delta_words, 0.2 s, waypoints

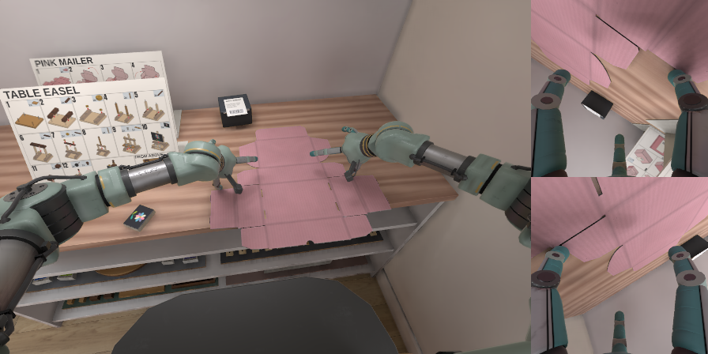R 229 555 594, -30 72 63, -56 -67 49, 142, tips 0 -84 146, 71 41 147, -71 41 147. L -115 556 544, 10 72 69, -37 67 -64, 142, tips 0 81 147, 71 -41 147, -71 -41 147. Base. Head -8 49. Camera 1404, 0 75 66, 100 0 0

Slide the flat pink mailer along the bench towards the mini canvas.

R left 34 down 6 near 12 tipnear 4 ccw 1 tipright 1t500497499i500500500m500500500 L left 28 down 5 near 12 tipnear 4 cw 1t500504499 B500500500
